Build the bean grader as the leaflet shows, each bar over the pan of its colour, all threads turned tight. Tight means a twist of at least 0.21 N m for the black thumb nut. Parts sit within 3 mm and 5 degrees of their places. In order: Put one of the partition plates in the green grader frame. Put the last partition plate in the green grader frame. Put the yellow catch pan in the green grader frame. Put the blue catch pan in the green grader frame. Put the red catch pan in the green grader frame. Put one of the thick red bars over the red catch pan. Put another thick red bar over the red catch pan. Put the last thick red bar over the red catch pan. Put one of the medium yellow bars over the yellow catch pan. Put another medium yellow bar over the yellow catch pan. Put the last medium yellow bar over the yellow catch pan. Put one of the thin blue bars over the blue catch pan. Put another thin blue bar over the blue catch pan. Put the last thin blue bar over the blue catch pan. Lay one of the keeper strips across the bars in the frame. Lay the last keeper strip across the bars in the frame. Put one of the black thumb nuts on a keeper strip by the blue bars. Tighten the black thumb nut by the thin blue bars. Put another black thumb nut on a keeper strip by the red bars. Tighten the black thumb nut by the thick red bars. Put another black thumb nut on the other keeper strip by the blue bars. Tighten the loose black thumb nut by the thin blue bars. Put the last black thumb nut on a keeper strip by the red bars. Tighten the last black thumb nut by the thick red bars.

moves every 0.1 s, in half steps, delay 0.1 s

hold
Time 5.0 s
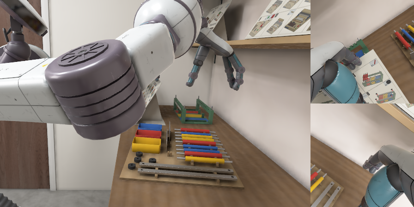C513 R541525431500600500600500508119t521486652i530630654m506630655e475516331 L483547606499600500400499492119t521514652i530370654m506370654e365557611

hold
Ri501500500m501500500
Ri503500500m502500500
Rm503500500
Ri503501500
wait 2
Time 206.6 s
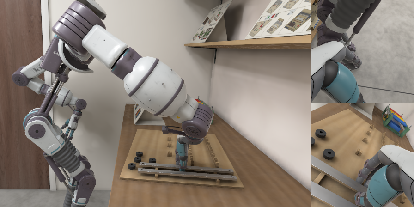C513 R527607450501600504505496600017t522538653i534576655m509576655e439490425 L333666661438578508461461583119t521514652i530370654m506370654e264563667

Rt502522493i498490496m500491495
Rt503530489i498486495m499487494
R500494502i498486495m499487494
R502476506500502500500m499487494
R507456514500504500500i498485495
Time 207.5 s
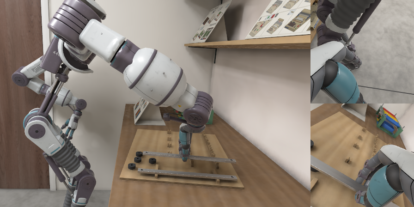C513 R530597458501600503512497599014t522540653i534575655m509575654e437487424 L333666661438578508461460583119t521514652i530370654m506370654e264563667

R548478601500520498500
R546476603502522498500
R544476604502522498500
R544476604502522498500
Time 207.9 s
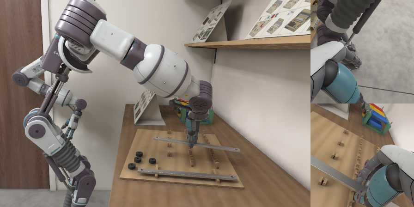C513 R540592479501600503526497596014t522540653i534574655m509575654e441487426 L333666661437578508461460583119t521514652i530370654m506370654e264563667

R544478604500520498500
R544480604500520500500
R544480604502522498500
R542480606502522498500
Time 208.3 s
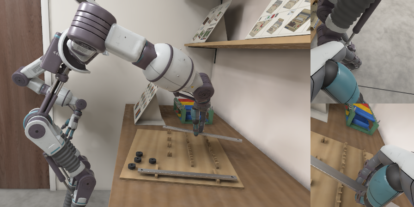C513 R549587500501600502541498591014t522540653i534574655m509575654e449490428 L333666661438578508461460583119t521514652i530370654m506370654e264563667

R542478606502522498500
R542480606500522498500
R540480606500522498500
R540482608500520498500
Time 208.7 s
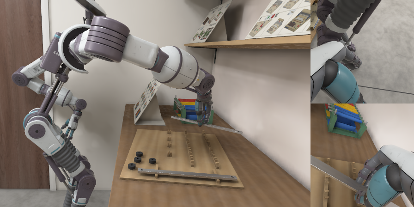C513 R558583522502600502555497584014t522540653i534574655m509575654e460498431 L333666661438578508461460583119t521514652i530370654m506370654e264563667

R540482608500520498500
R538484608500522498500
R536484608500522498500
R536482608500522498500e574576562
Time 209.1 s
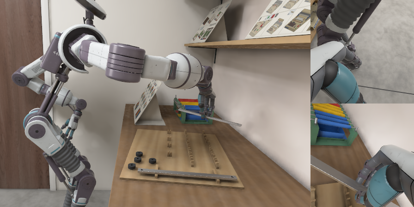C513 R566580544502600502567497574014t522540653i534574655m509575654e473516438 L333666661437578508461460583119t521514652i530370654m506370654e264563667

R534486608500522498500
R535486610500520498500
R531488610500520498500
R529488612498522498500
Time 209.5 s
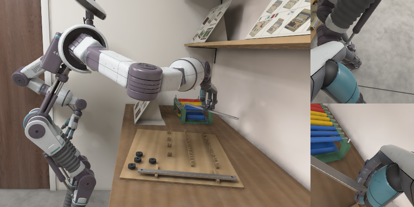C513 R573577566502600503577496563014t522540653i534574655m509575654e489531453 L333666661437578508461460583119t521514652i530370654m506370654e264563667

R527492613498522498500
R525492613498522498500e569540608
R523494613498520498500
R521494615498520498500
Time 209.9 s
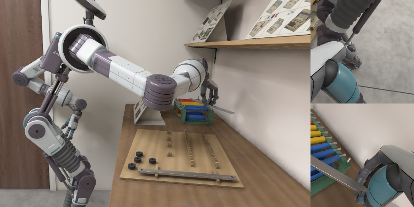C513 R579575589502600502586497550014t522540653i534574655m509575654e504542474 L333666661437578508462460583119t521514652i530370654m506370654e264563667

R517500615498522498500
R515498615498522498500
R515498615500520498500e541514622
R515500615500520498500e535508624
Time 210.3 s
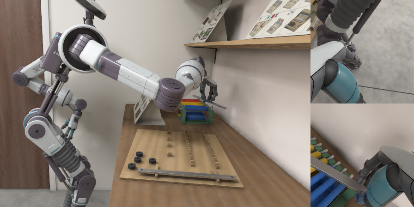C513 R584574615503600502594497534014t522540653i534574655m509575654e517549505 L333666661437578508462460583119t521514652i530370654m506370654e264563667

R515500613498522498500e530504628
R513500615498522498500e524500633
R515500615498520498500e518494631
R513502611498520498500e512492628
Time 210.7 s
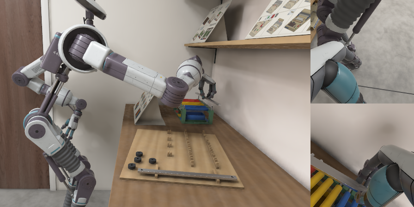C513 R587574636503600502598497521014t522540653i534574655m509575654e521550525 L333666661437578508461460583119t521514652i530370654m506370654e264563667

R511514589498516498500
R506530564498512498500
R504524532
R501510510500502498500
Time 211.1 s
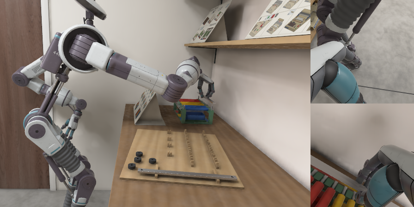C513 R589578655502600501600497509014t522540653i534574655m509575654e522549546 L333666661437578508461461583119t521514652i530370654m506370654e264563667

hold
R500500498500500498500
hold
hold
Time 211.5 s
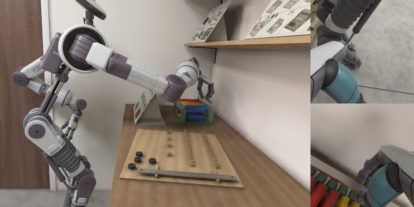C513 R589579656503600501600496508014t522540653i534574655m509575654e521550548 L333666661438578508461460583119t521514652i530370654m506370654e264563667

R500502500
R500504498500500502500
R500506498
R500508498498500502500
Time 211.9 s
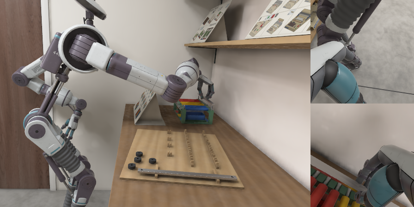C513 R589580656503600501600497508014t522540653i534574655m509575654e521550548 L333666661438578508461461583119t521514652i530370654m506370654e264563667

R500508500498500502500
R500508500
R500506500500500502500
R500508498
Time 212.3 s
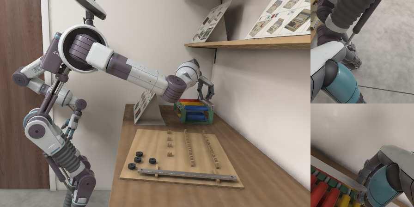C513 R589582656502600500600498508014t522540653i534574655m509575654e521551548 L333666661438578508461461583119t521514652i530370654m506370654e264563667

R500508500
R500508500
R500504500
hold
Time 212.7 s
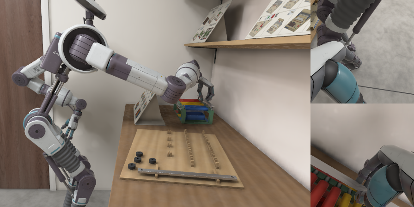C513 R589583656501600500600499508014t522540653i534574655m509575654e521552548 L333666661438578508461461583119t521514652i530370654m506370654e264563667

hold
hold
R500506500
R500514500
R500520500
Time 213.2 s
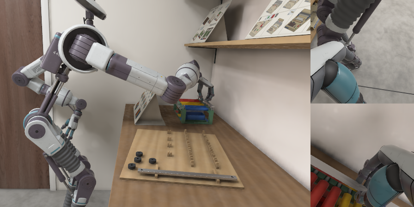C513 R589584656501600500600499508014t522540653i534574655m509575654e521552548 L333666661438578508461461583119t521514652i530370654m506370654e264563667

R500518500
R500510500
hold
hold
